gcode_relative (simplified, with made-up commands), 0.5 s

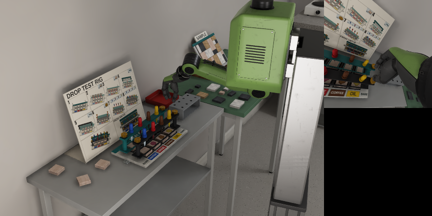R 428 -310 170, 2 -3 -100, 85 -52 3, 23, tips 15 28 125, 24 65 125, 6 66 125, -10 40 67. Base. Camera -75 1200 972, 30 -83 -47, -94 -34 0

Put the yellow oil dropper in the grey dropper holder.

G91 G1 X1.3 Y7.2 Z1.4 A0.7 B0.4 C0.0 S24.0
